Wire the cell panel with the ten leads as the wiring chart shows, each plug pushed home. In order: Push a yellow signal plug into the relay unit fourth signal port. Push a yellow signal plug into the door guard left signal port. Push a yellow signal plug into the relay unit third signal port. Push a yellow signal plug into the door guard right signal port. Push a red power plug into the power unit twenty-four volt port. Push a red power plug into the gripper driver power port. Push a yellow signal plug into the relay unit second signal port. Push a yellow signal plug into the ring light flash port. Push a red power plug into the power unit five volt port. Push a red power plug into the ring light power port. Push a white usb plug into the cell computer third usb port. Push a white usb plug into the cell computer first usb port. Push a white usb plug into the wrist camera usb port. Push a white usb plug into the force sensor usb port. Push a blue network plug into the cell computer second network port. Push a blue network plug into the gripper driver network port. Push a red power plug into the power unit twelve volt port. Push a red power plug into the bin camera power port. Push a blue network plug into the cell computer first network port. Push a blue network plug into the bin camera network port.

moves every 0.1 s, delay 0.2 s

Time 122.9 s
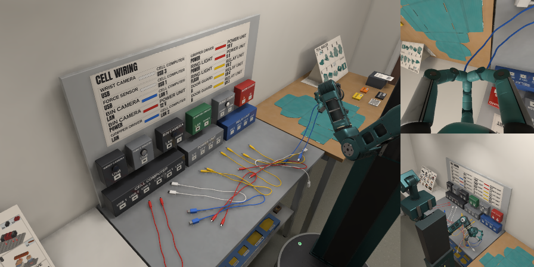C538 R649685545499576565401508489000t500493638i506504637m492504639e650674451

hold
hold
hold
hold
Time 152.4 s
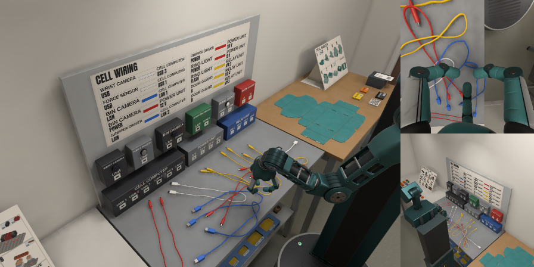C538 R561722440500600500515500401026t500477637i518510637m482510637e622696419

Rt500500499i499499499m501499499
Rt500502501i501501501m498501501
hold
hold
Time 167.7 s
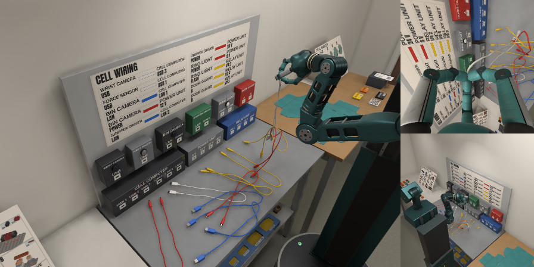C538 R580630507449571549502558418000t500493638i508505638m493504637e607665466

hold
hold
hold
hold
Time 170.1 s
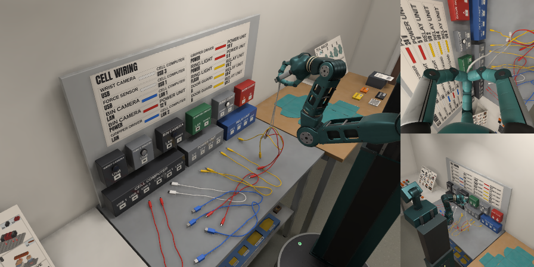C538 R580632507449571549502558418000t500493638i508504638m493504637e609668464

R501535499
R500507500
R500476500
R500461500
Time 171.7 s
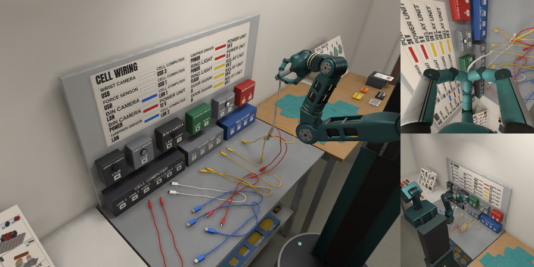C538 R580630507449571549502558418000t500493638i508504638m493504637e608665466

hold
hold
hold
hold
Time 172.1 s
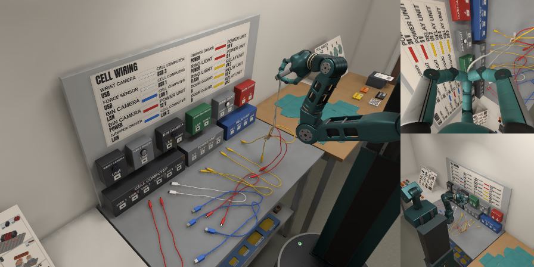C538 R580630507449571549502558418000t500493638i508504638m493504637e608665466

hold
hold
hold
hold
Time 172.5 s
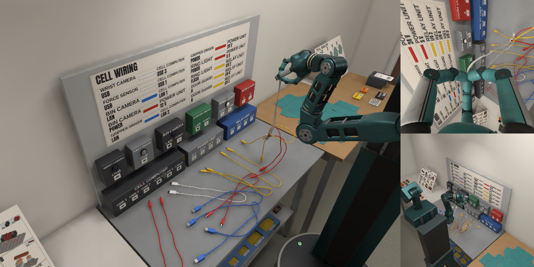C538 R580630507449571549502558418000t500493638i508504638m493504637e608665466

hold
hold
hold
hold
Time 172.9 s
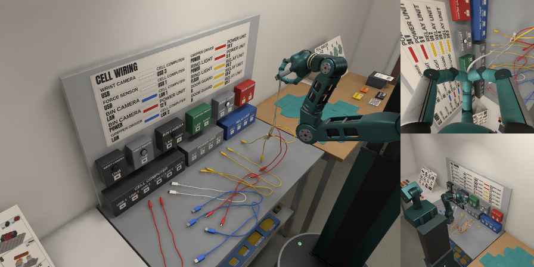C538 R580630507449571549502558418000t500493638i508504638m493504637e608665466

hold
R503505502
R506511506
R508516509501500501500
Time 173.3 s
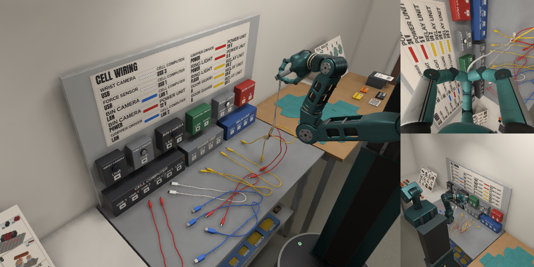C538 R580630507449571549502558418000t500493638i508504638m493504637e608665466

R509519510
R510521510501500501500
R509521510501500501500
R509521509502500501500
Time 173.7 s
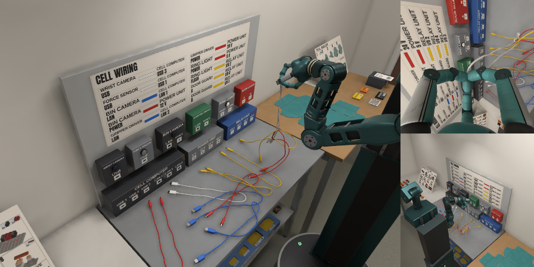C538 R583638511449570550501558419000t500493638i508504638m493504637e614672465

R508522509502500502500
R508522509
R508522508501500501500
R507522507501500501500
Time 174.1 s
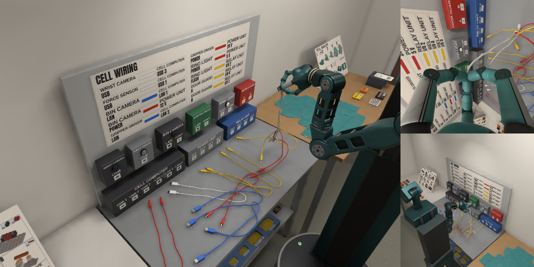C538 R587647515447568551500560420000t500493638i508504638m493504637e624682462

R507523507502500501500
R507523507502500501500
R507523506501501501500
R506523505501501502500
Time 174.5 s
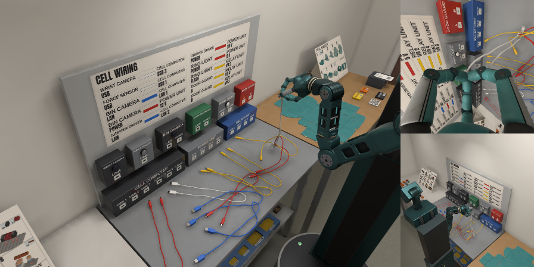C538 R590657519446566552499562421000t500493638i508504638m493504637e633690456

R506523505
R505519504
R503514503
R502508502
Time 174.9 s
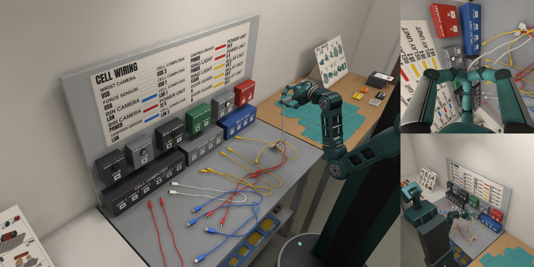C538 R592667521446565553498562422000t500493638i508504638m493504637e641697448

hold
R500500500
hold
hold
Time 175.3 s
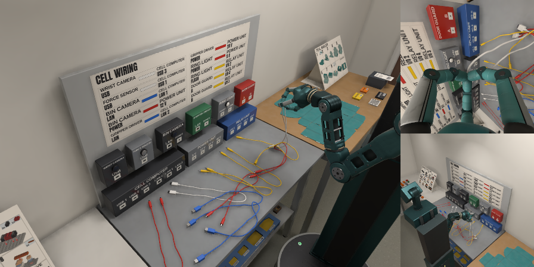C538 R593670522445565553497562422000t500493638i508504638m493504637e644698446

hold
R495503496
R489508490
R482515483
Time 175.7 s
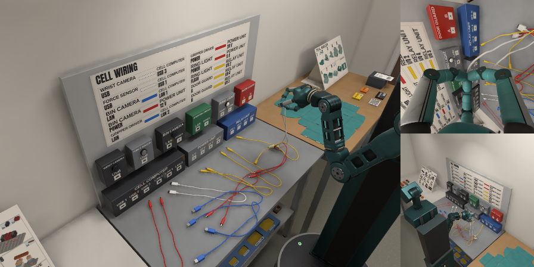C538 R593670522446565553497562422000t500493638i508504638m493504637e643698446

R476520477
R472523474
R471524473
R470524473
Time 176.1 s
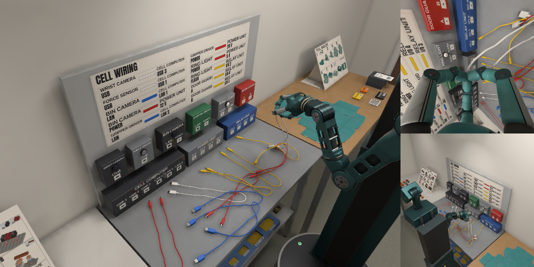C538 R584677514446565553497562422000t500493638i508504638m493504637e643701438

R470524473500499500500
R471526473
R471526474
R471527474
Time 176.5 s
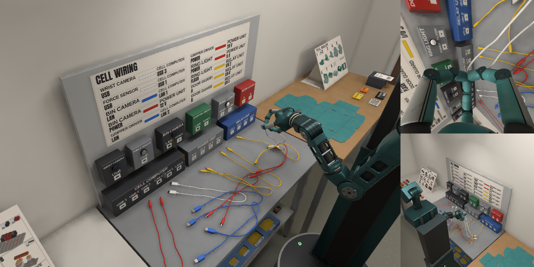C538 R571688501445565553498563422000t500493638i508504638m493504637e645703429

R471527475
R472528476
R472528476
R472528476
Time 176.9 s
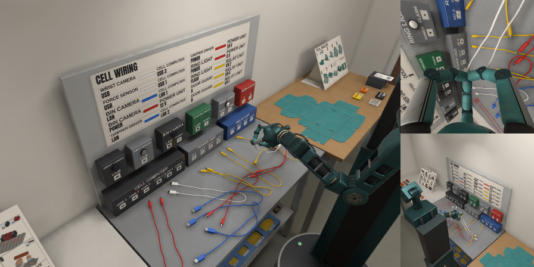C538 R559700490445565553498563422000t500493638i508504638m493504637e645703424

R472528475
R472528475
R471526474
R469522472
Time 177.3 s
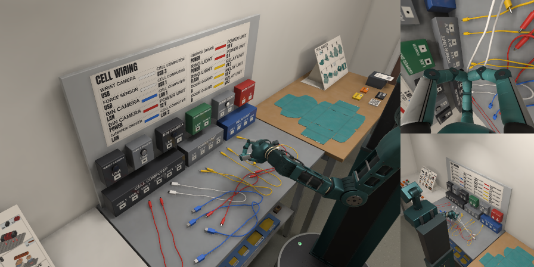C538 R547712479445565553498563422000t500493638i508504638m493504637e642703421

R468519471
R468516470
R468512469
R467509468
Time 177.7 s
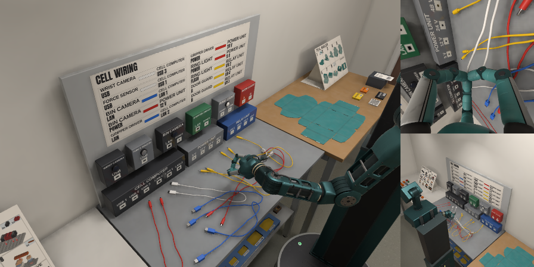C538 R534722466445564553498563422000t500493638i508504638m493504637e632700419

R467507467
R469506469
R472505472
R479504480
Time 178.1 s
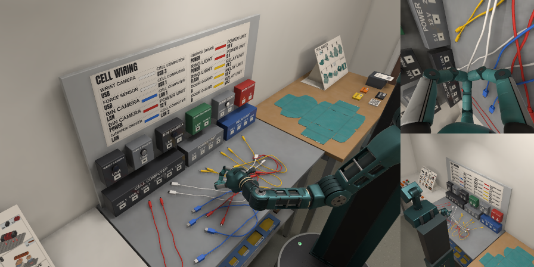C538 R520726452445564553498563422000t500493638i508504638m493504637e618694414

R487502487
R495501494
hold
hold
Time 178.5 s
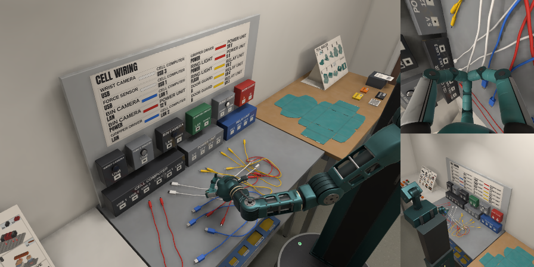C538 R512727444445564553498563422000t500493638i508504638m493504637e607685409

hold
R499493500
R499483499
R499471499
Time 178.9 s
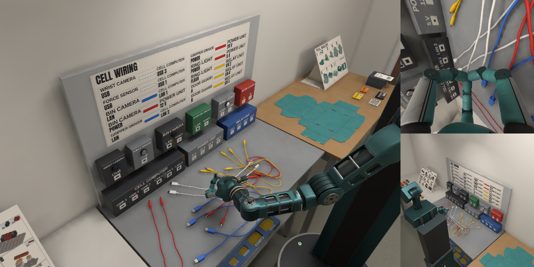C538 R512727444445565553498562422000t500493638i508504638m493504637e607685409

R500462500
R503456503
R507455507
R512457511
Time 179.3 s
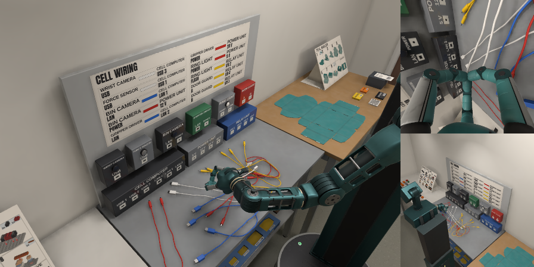C538 R512713444445565553498562422000t500493638i508504638m493504637e608686409

R515459515
R518461518
R521463521
R523465523
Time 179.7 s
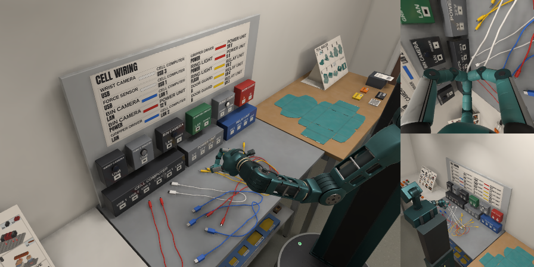C538 R517694449445565553499562422000t500493638i508504638m493504637e611688411

R524467523
R525469524
R526471526
R527472527
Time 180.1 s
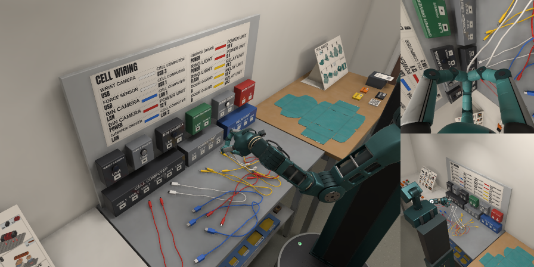C538 R527679459445565553499562422000t500493638i508504638m493504637e613690415

R528473527
R527473527
R526471526
R524468524
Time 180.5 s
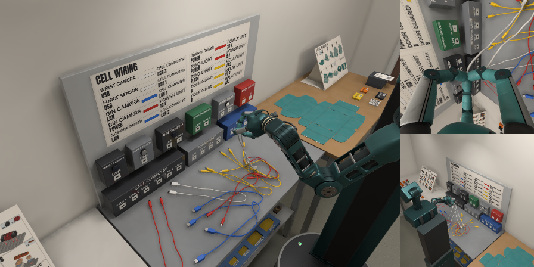C538 R539667471445565553498562422000t500493638i508504638m493504637e613690421

R521464521
R518461517
R515459514
R512459512
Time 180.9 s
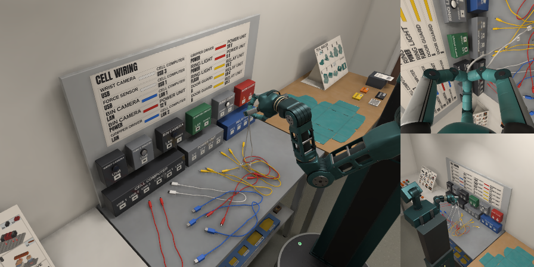C538 R548652482445565553498563422000t500493638i508504638m493504637e609686429

R509462509
R506471505
R504482503
R502492502
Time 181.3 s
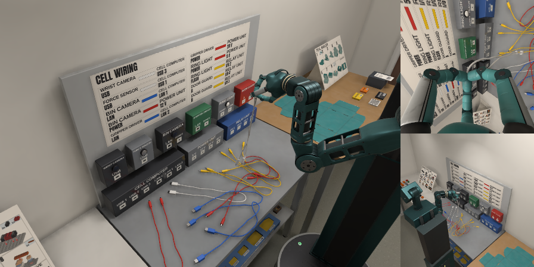C538 R553636486445565553498563422000t500493638i508504638m493504637e599675437

R500498500
hold
hold
hold
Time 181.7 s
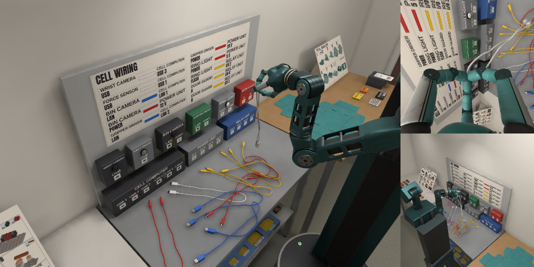C538 R554632487445565553498563422000t500493638i508504638m493504637e596671439

hold
hold
hold
hold
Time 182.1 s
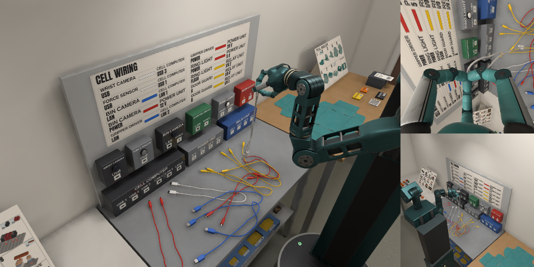C538 R554632487445565553498563422000t500493638i508504638m493504637e596671439

hold
hold
hold
hold
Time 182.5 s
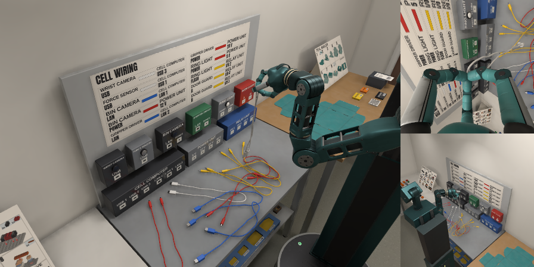C538 R554632487445565553498563422000t500493638i508504638m493504637e596671439

hold
hold
hold
hold
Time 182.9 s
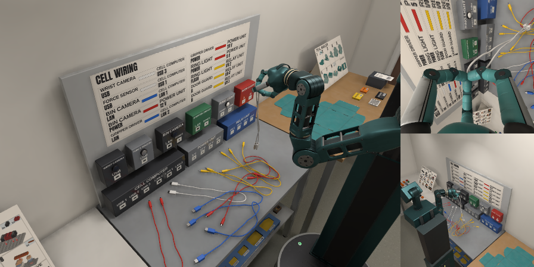C538 R554632487445565553498563422000t500493638i508504638m493504637e596671439

hold
hold
hold
hold
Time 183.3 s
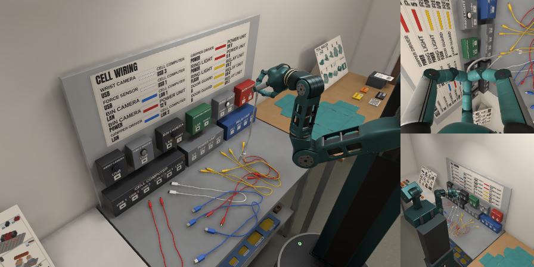C538 R554632487445565553498563422000t500493638i508504638m493504637e596671439

hold
hold
hold
hold
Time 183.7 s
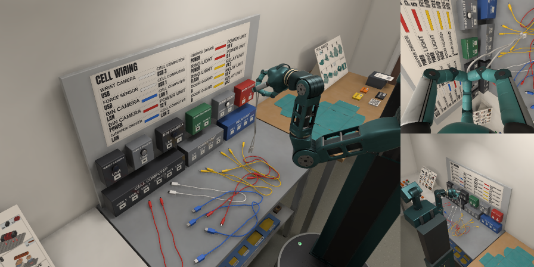C538 R554632487445565553498563422000t500493638i508504638m493504637e596671439

hold
hold
hold
hold
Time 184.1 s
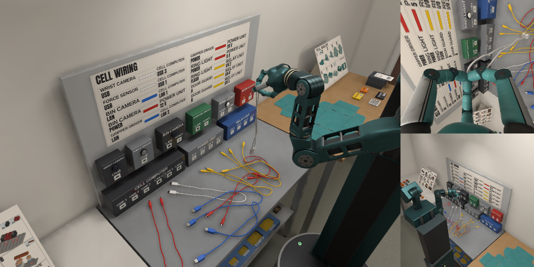C538 R554632487445565553498563422000t500493638i508504638m493504637e596671439

hold
hold
hold
hold
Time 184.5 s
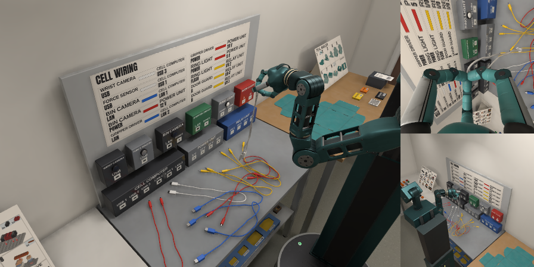C538 R554632487445565553498563422000t500493638i508504638m493504637e596671439

hold
hold
hold
hold
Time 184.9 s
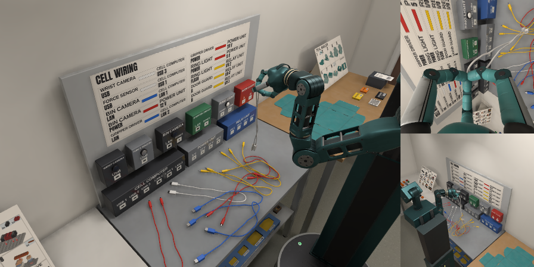C538 R554632487445565553498563422000t500493638i508504638m493504637e596671439

hold
hold
hold
hold
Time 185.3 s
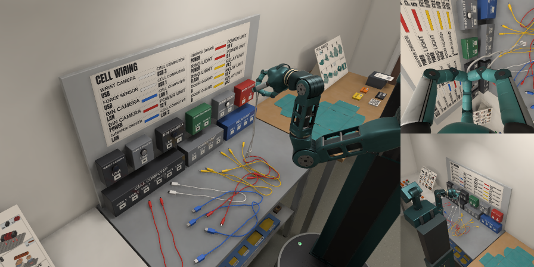C538 R554632487445565553498563422000t500493638i508504638m493504637e596671439

hold
hold
hold
hold
